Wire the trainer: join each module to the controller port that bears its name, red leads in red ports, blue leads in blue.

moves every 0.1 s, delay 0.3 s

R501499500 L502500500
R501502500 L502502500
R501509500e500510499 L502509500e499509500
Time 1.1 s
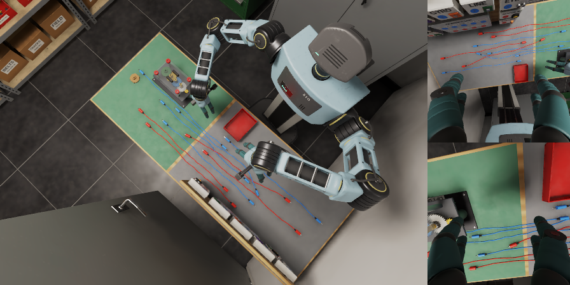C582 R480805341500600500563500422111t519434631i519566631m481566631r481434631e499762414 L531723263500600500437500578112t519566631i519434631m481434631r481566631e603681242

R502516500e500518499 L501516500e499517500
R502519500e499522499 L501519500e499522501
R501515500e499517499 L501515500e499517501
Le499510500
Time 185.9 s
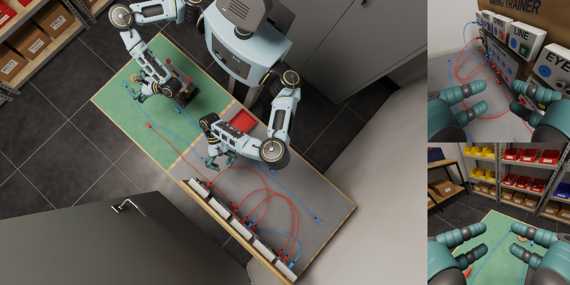C582 R403777352413546519521500598032t519476609i519524609m481524610r481475609e410714394 L507777259528547416405501468033t519524609i519476609m481476609r481524610e548714270

R501522501e500523500 L501522500e500523500
R501521501e500523500 L501521500e500522500
R501517501e500520501 L501517501e501520500
R501511501e500514501 L501510501e501514501
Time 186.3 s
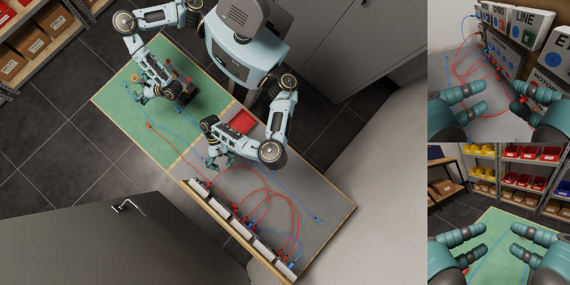C582 R403785352413546519521500598032t519476609i519524609m481524610r481475609e410722394 L507785259528547416405501468033t519524609i519476609m481476609r481524610e548722270

Le501507501
hold
hold
hold
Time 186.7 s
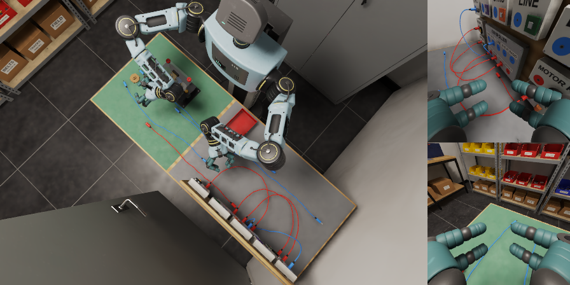C582 R403791352413546519521500598032t519476609i519524609m481524610r481475609e410729395 L507791259528547416405501468033t519524609i519476609m481476609r481524610e549728270

R502506493500502500500
R504512484500504500500e508502475
R506521471500507500500e518499456
R508527462500509500500e526505445
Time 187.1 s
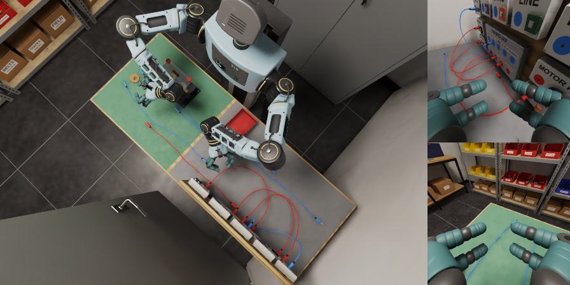C582 R403792352413546519521500598032t519476609i519524609m481524610r481475609e410730395 L507791259528547416405501468033t519524609i519476609m481476609r481524610e549729270

R510531455500510500500e529517445 L501501500
R512534451499511499500e531530449
R512536450499511499500e535538452
R511537451499511499500
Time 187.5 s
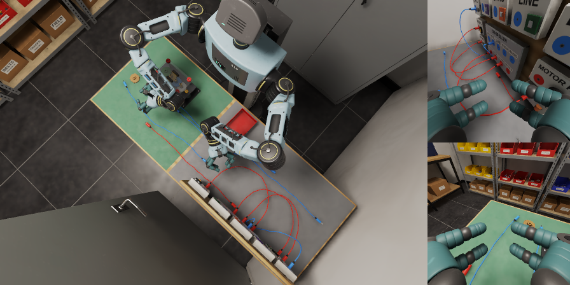C582 R404798344415546525528500596032t519476609i519524609m481524610r481475609e415731383 L507791259528547416405501468033t519524609i519476609m481476609r481524610e549729270

R509538457499510499500
R506538464498508499500
R501536476498505500500
R497532488499503500500
